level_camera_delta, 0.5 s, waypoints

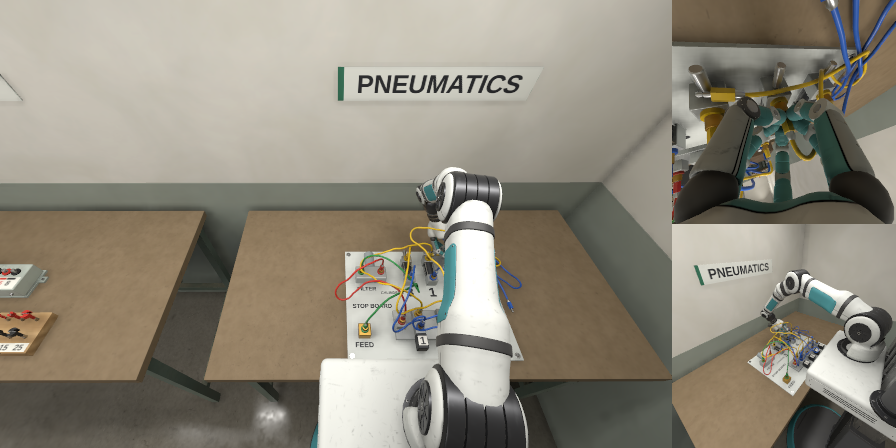R 420 855 575, 42 81 -41, 57 -59 -57, 14, tips 0 -9 140, 15 -1 144, 11 13 146, -13 13 144, -15 -2 145. Base. Camera 933, 0 77 64, 100 0 0

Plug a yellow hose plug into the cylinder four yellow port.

R503494498519500519499t500500500i499500500m501500498r500500499l501500500 B500500500
